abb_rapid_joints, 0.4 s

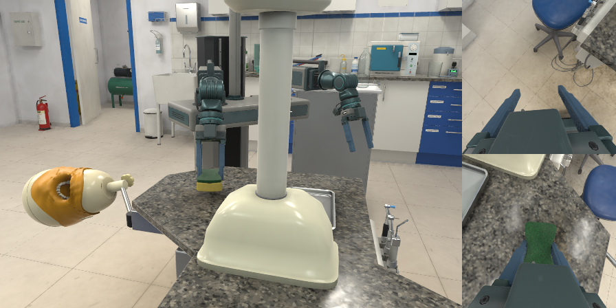R joints 25 49 46 -2 -65 5, 588 -428 832, 37 -21 -91, -49 -87 0, 47. L joints 0 2 17 0 -65 0, 570 171 831, 42 1 -91, 0 -100 -1, 80. Torso joints 558. Camera 1397 -810 1160, -84 46 -28, 48 88 0
T_ROB_R: MoveAbsJ [24.9,48.6,46.0,-2.1,-64.9,5.1], vmax, fine, tool0;
T_ROB_R: g_MoveTo 46.8;
T_ROB_L: MoveAbsJ [0.0,2.1,17.3,-0.4,-65.2,0.1], vmax, fine, tool0;
T_ROB_L: g_MoveTo 80.0;
Set_torso [558.4];

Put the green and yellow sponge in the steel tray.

T_ROB_R: g_MoveTo 44.9;
T_ROB_L: MoveAbsJ [0.0,2.6,17.8,-0.4,-65.2,0.1], vmax, fine, tool0;
Set_torso [568.3];
